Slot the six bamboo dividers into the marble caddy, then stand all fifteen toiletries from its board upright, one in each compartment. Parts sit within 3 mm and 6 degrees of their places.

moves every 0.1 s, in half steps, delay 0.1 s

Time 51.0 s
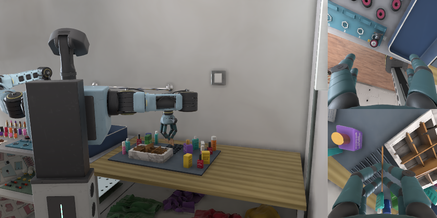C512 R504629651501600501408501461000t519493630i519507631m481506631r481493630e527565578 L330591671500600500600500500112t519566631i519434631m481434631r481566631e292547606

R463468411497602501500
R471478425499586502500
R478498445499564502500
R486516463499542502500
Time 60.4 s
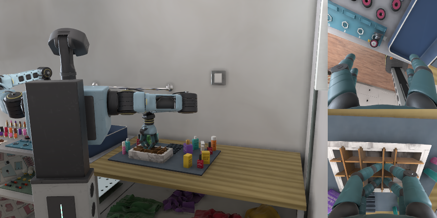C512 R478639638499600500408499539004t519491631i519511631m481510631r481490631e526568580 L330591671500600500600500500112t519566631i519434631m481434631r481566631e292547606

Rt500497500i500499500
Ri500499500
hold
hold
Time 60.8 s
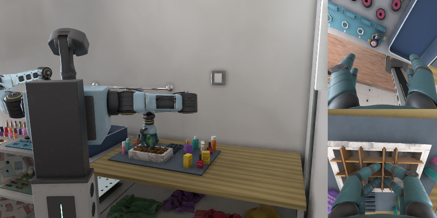C512 R478639638499600500408499539008t519488631i519512631m481512631r481488631e526568580 L330591671500600500600500500112t519566631i519434631m481434631r481566631e292547606

R501498498
hold
hold
Rr500499500
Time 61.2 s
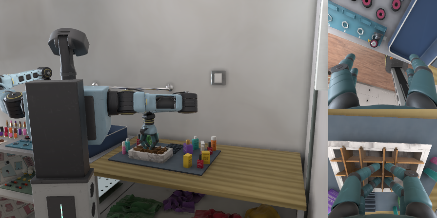C512 R478639638499600500408499539008t519488631i519512631m481512631r481488631e526567580 L330591671500600500600500500112t519566631i519434631m481434631r481566631e292547606

hold
hold
R499488497
R501476496
R514462497502498501500
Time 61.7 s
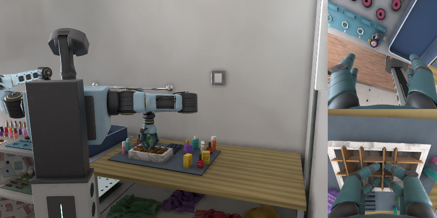C512 R478638638499600500408499539008t519488631i519512631m481512631r481488631e526567580 L330591671500600500600500500112t519566631i519434631m481434631r481566631e292547606

R533454497502494501500t500494500i500506500m500506500r500494500
R569456498503490499500t500490500i500510500m500510500r500490500
R601462497503484497500
R627470498506482496500
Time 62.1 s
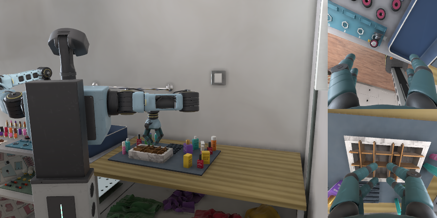C512 R486630638499600502406498535022t519481631i519518631m481518631r481481631e528565574 L330591671500600500600500500112t519566631i519434631m481434631r481566631e292547606

R636476497506480496500
R640478497506480496500
R640480497506480496500
R640478497508480496500e501496464
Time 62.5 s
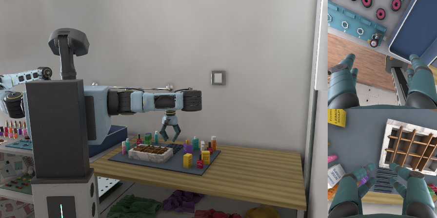C512 R510626638500600505403498523028t519478631i519522631m481522631r481478631e529561562 L330591671500600500600500500112t519566631i519434631m481434631r481566631e292547606

R639478499508480496500e501502475
R635480499508480496500
R627484498506482496500
R608490498506484496500
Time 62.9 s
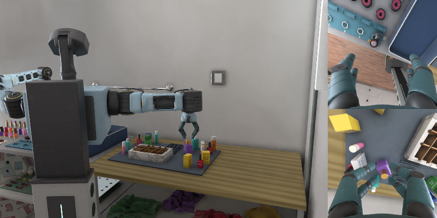C512 R535622638499600509401498511028t519478631i519522631m481522631r481478631e529561556 L330591671500600500600500500112t519566631i519434631m481434631r481566631e292547606

R589498497504488495500
R558514498503492497500
R535528498
R513532499501498498500
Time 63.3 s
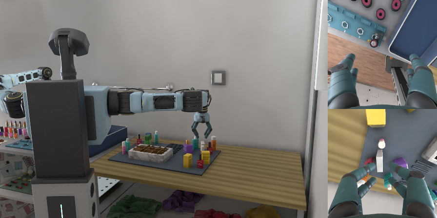C512 R551624637500599512400499503028t519478631i519522631m481522631r481478631e529561558 L330591671500600500600500500112t519566631i519434631m481434631r481566631e292547606

R503526499
R498514499
hold
hold
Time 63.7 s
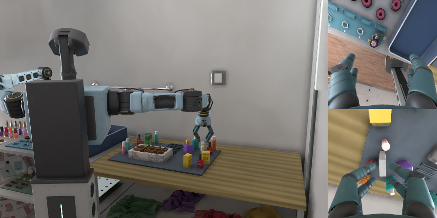C512 R552628638500599512400500503028t519478631i519522631m481522631r481478631e529561558 L330591671500600500600500500112t519566631i519434631m481434631r481566631e292547606

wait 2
R499512497
R498524499
R498530499
R498524499t500506500i500494500m500494500r500505500
